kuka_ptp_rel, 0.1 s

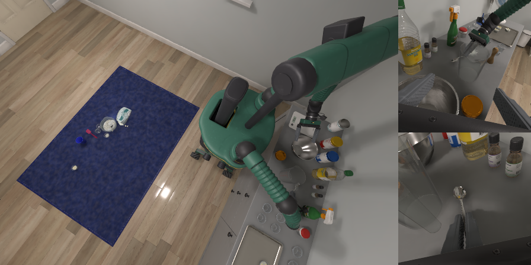R joints 30 78 13 69 45 59 48, 581 -195 829, 16 77 -62, 96 -26 -6, 6. L joints 39 30 14 134 74 54 21, 429 133 1020, 35 -77 -53, -91 -41 -1, 110. Torso joints 691. Base. Camera -120 -474 2012, -11 28 -95, 87 49 4

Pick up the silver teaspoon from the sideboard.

R: PTP_REL {A1 -0.04, A2 -1.69, A3 -0.12, A4 0.13, A5 -0.19, A6 1.04, A7 1.25}
R: GRIP(0.2)
